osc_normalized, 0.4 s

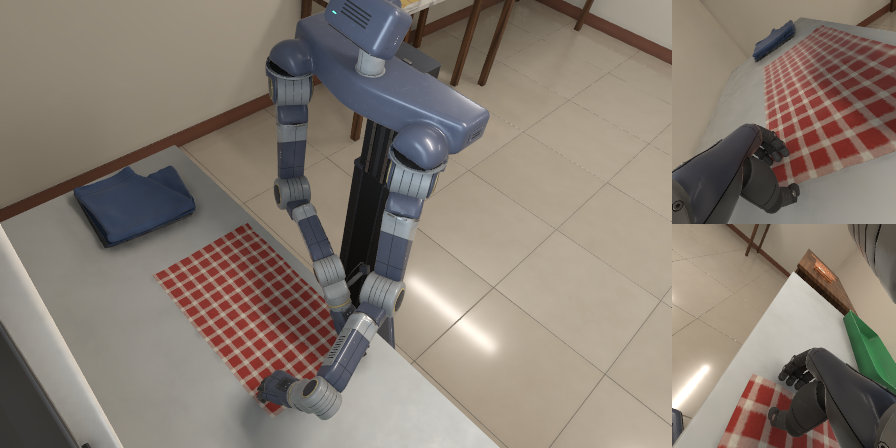R 255 270 26, 0 -1 -100, 10 99 -1, 40, tips 15 19 124, 21 74 126, 4 74 125, -13 75 122, -27 77 109. L 486 267 28, -5 -2 -100, -15 99 -1, 40, tips 15 -19 124, 21 -74 125, 4 -74 125, -13 -75 121, -28 -77 109. Base. Camera 873 679 1293, -51 -44 -74, -72 69 10

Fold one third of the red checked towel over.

[0.000, 0.010, -0.081, 0.000, 0.000, 0.000, 0.16, 0.000, 0.000, 0.000, 0.000, 0.000, 0.000, 0.000, 0.000, 0.000, 0.000, 0.000, 0.000, 0.000, 0.000, 0.000, -0.001, 0.011, -0.082, -0.001, -0.005, -0.007, 0.15, 0.000, 0.000, 0.000, 0.000, 0.000, 0.000, 0.000, 0.000, 0.000, 0.000, 0.000, 0.000, 0.000, 0.000, 0.000, 0.000, 0.000, 0.000]
